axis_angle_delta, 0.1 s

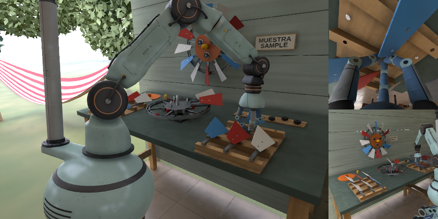R 333 -383 41, -12 2 -99, -21 -98 1, 5, tips 0 -16 146, 6 5 144, -4 5 145. Base. Camera -488 -470 390, 82 48 -31, 49 -87 -6

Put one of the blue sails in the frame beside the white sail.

position: 0.0 0.0 1.8; rotation: -0.97 -0.06 0.22 0.2; gripper: 3.3; thumb: 0.0 3.1 -2.0; index: -3.1 -1.9 -3.0; middle: 3.2 -2.1 -3.4
